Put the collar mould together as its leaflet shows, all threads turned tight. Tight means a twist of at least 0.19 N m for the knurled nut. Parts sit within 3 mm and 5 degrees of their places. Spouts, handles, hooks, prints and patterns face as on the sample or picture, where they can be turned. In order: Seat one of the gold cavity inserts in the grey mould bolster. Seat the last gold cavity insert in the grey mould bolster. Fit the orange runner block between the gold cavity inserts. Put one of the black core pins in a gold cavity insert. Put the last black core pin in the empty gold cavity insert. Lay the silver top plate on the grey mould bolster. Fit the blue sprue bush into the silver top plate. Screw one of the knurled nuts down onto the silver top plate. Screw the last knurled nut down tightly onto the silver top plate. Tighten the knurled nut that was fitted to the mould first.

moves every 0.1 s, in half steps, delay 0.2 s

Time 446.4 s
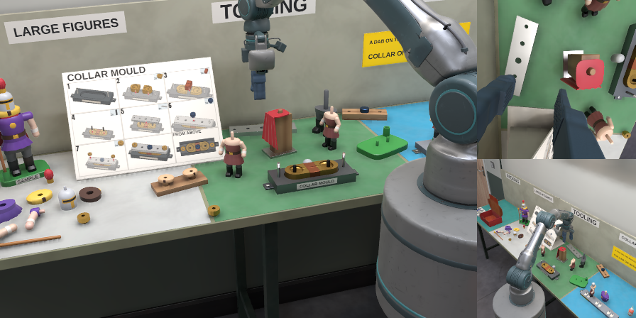C526 R509633618501599490508490401061e557536553

R510584533
R505564514
R502542504
R500518500
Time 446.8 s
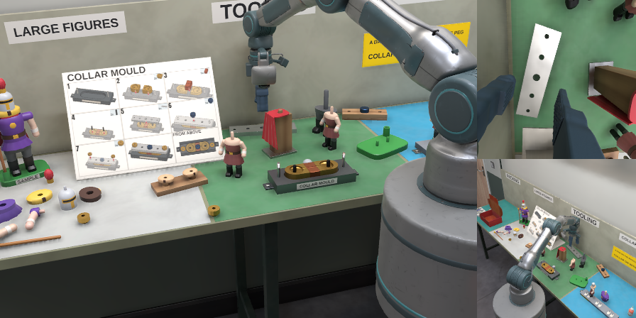C526 R511648629500600491506491401061e556547559

R502506498500500500500
R502498498
hold
hold
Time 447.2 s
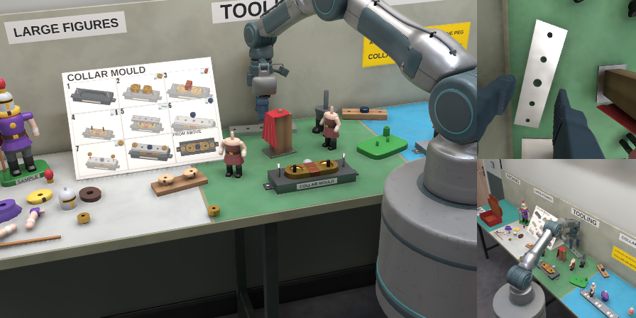C526 R511654630500600491506491401061e556551561

hold
E499500
E486500
E461500
E428500
E394500
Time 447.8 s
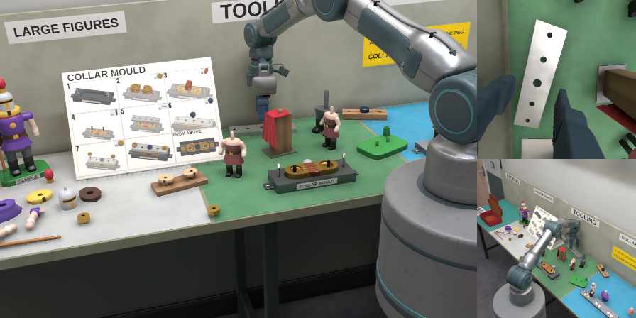C526 R511654630500600491506491401061e556551561

E366500
E346500
E336500
E337500
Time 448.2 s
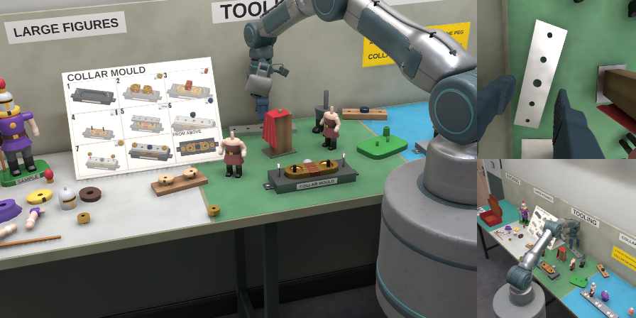C526 R511654630500600491506491401061e556551561

E347500
E368500
E397500
E433500
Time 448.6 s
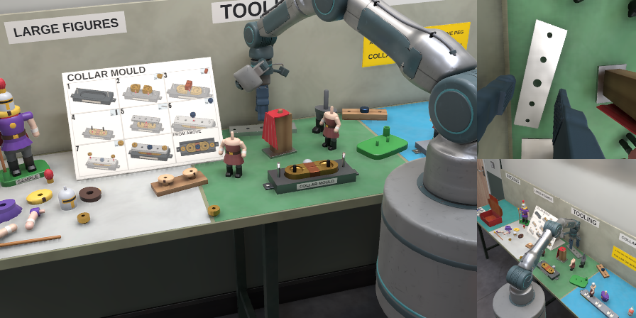C526 R511654630500600491506491401061e556551561

hold
hold
hold
hold
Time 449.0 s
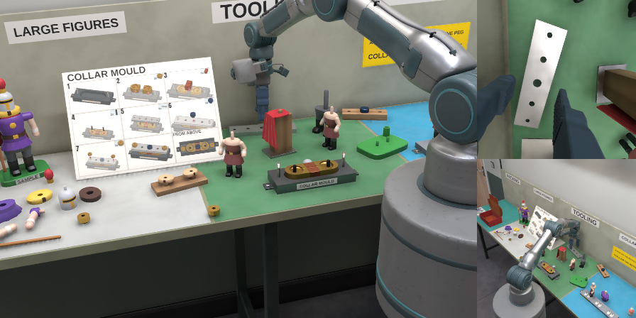C526 R511654630500600491506491401061e556551561

hold
hold
R502506499
R501518502
R502536504
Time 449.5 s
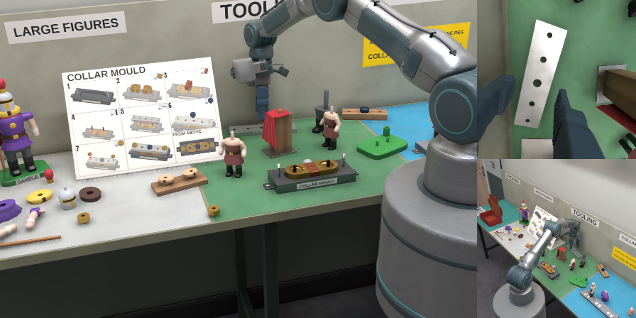C526 R511654630500600491506491401061e556552561

R502546504502502499500
R501546502
R500538500
R501524502
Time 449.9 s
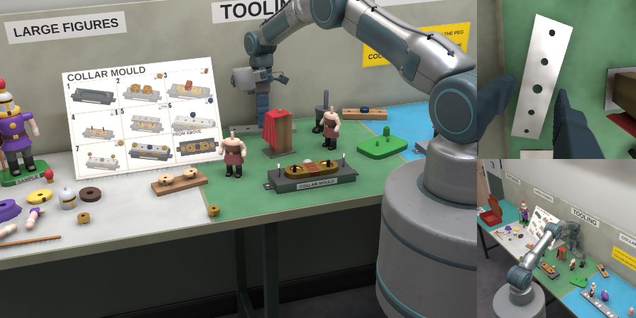C526 R511663631501600491505491400061e555557562

R502514504
R502504504
R502500499
hold
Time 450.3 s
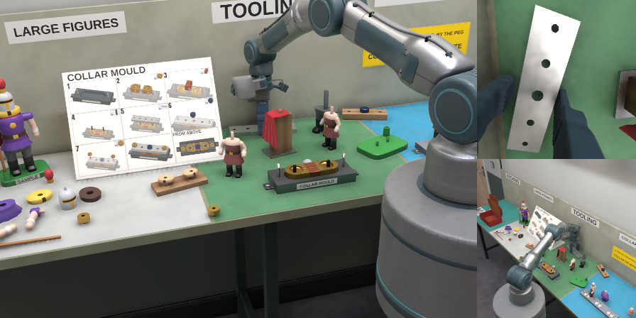C526 R511667631501600492505492400061e554560563

R501498497500500500460
R502496499500500500460
R502496499500500500460
R501496497500500500490
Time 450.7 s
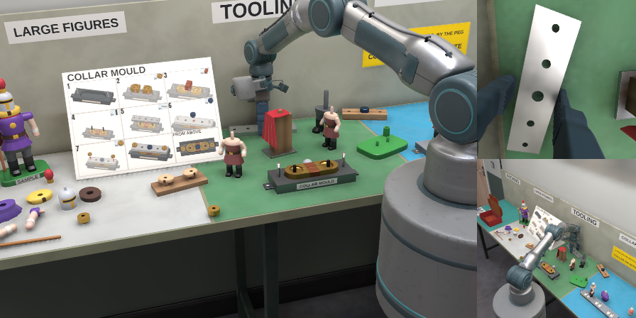C526 R511667632501600492505492400055e554561563

R501496497500500500490
R501496497500500500490
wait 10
R503484497
R503470497
R503444497
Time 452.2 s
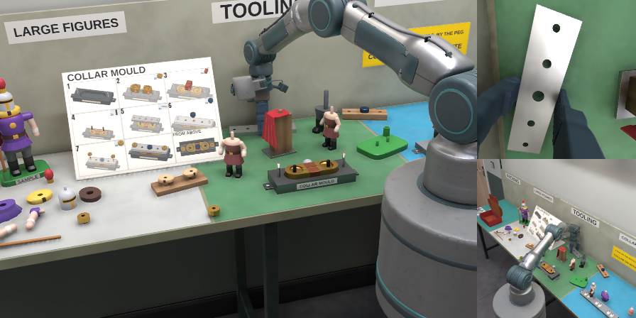C526 R510667631501600491505491400053e554561563

R502422495
R504400489
R507390482500498500500
R512388473
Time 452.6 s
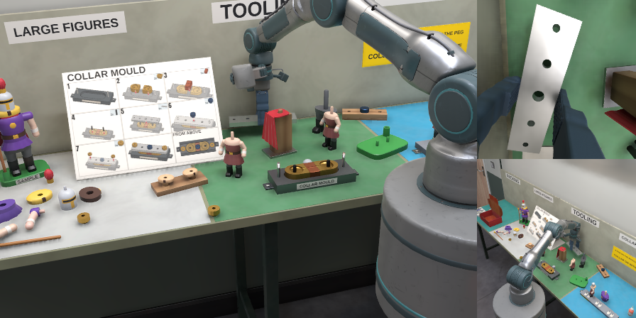C526 R511656631500600491505491400053e555555562

R517396463500496500500
R519408453
R521420446500496500500
R525434437500496500500
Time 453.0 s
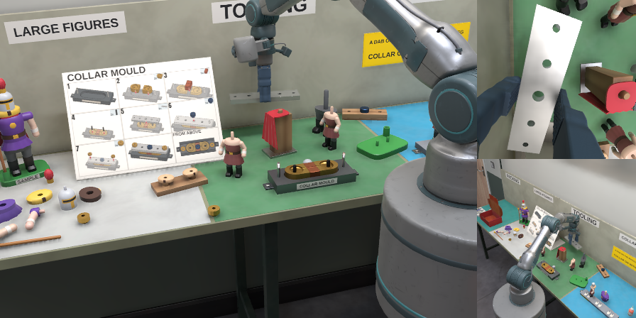C526 R513636625500600492507492401053e558539555

R528446427500494500500
R531460418
R536470409499494498500
R538484401499494498500
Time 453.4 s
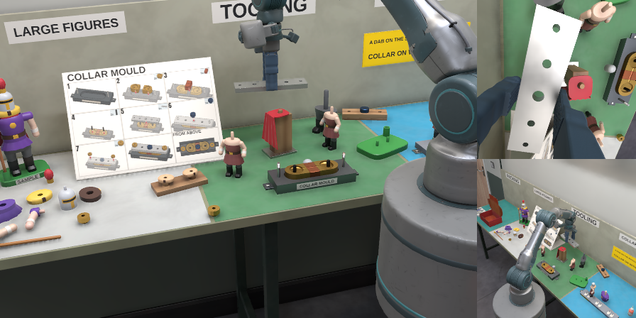C526 R518624612500600492510492401053e563522545

R540494397500492500500
R541506394498494501500
R543514393498494501500
R542522395498494499500
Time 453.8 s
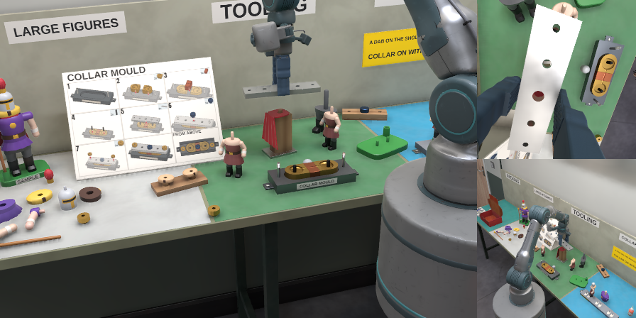C526 R525622592501600493515493401053e569508532

R541526397499492498500
R540532398499492498500
R540538399500494500500
R536548406498494500500
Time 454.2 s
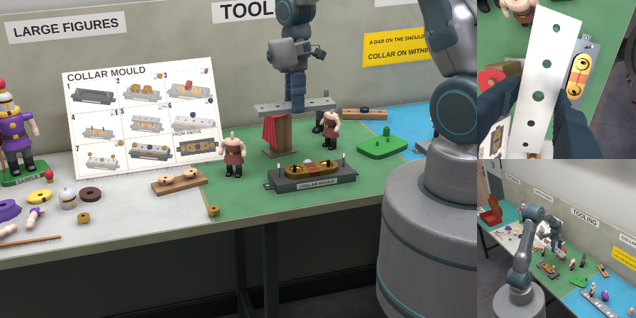C526 R533628571502600492519492402053e574500521

R533556415
R523564438498496500500
R516564461
R508552482500498500500
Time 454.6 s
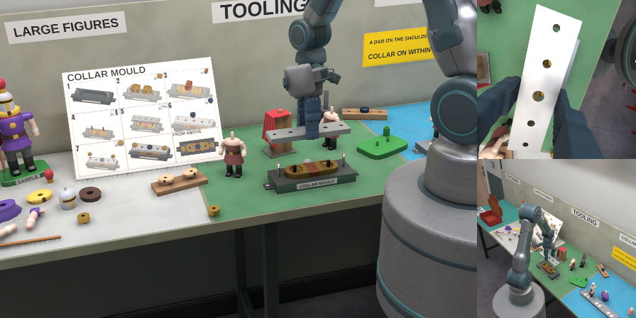C526 R540639553502600491523491403053e575498516

R504534493
R503514497
hold
hold
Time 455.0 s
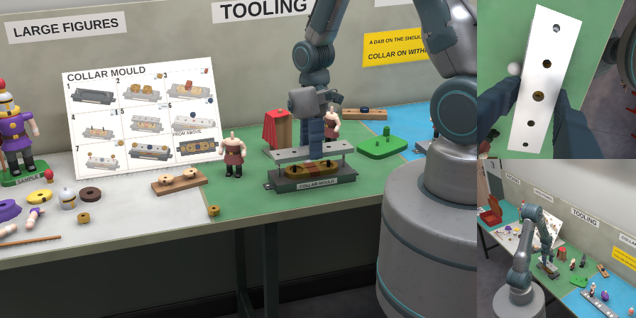C526 R541649550502600491524491403053e570501520

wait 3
R500496500
hold
hold
R502496500
hold
hold
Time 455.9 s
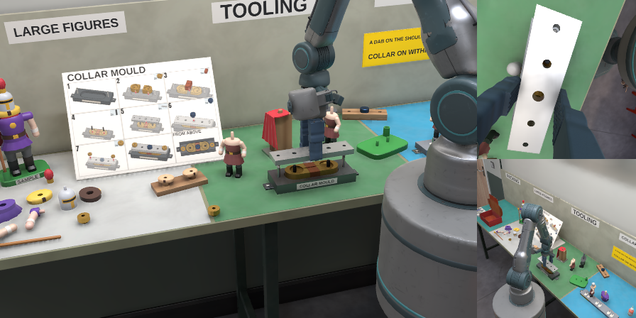C526 R541649550502600491524491403053e570502520

E507500
E526500
E555500
E589500
E620500
E645500
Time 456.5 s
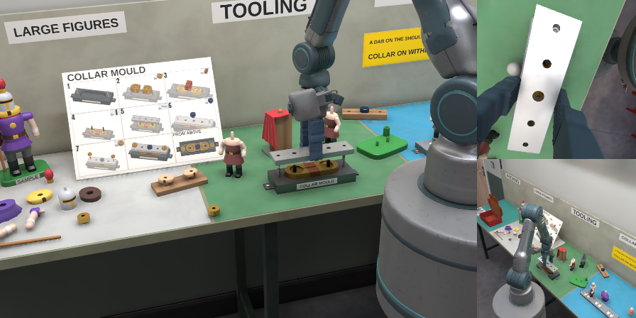C526 R541649550502600491524491403053e570502521

E660500
E665500
E660500
E644500
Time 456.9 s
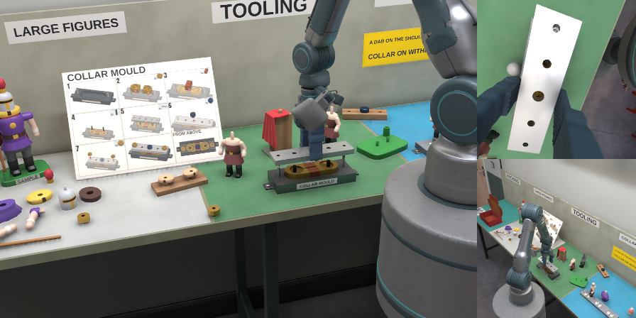C526 R541649550502600491524491403053e570502521

E618500
E585500
hold
hold
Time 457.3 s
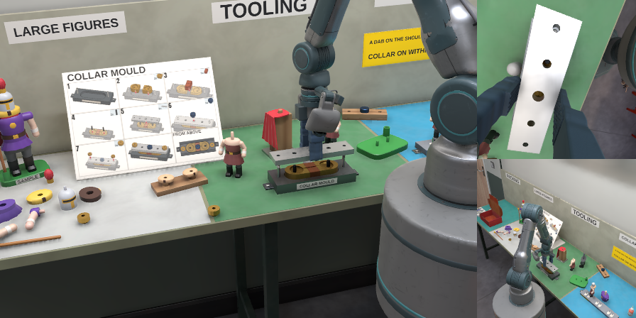C526 R541649550502600491524491403053e570502521

hold
hold
hold
hold
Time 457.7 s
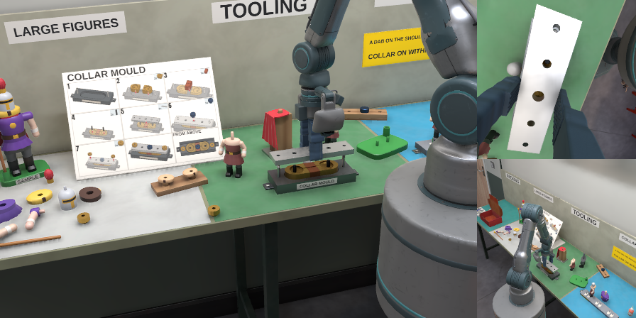C526 R541649550502600491524491403053e570502521

hold
R502498499502500500500
R502500500
R502504500
R502508500
R502508499
R502508499
